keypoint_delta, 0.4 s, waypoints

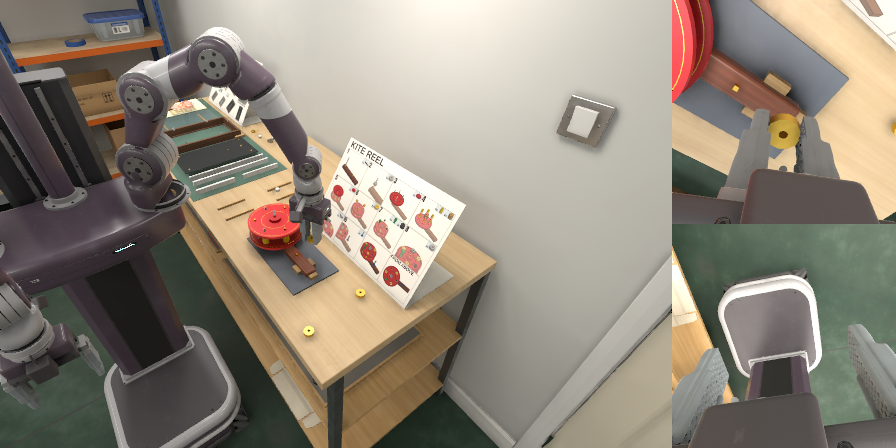R -493 656 334, 0 100 0, -80 0 -60, 94. L -61 642 725, 1 100 0, 89 -1 -47, 23. Base. Camera 755, 0 64 77, 100 0 0

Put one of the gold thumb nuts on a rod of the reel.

R500500500500500500500500500 L470485567481501522515501478 B500500500
